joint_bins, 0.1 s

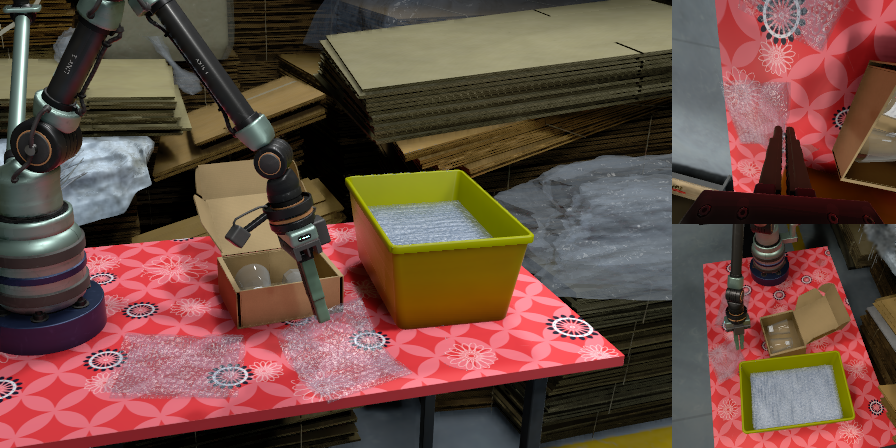R joints 24 25 120 20 -30, 388 -173 62, 24 -11 -96, -8 99 -13, 4. Camera 144 -1169 605, 24 90 -37, 97 -26 0

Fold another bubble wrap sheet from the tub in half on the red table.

126 132 129 123 130 19
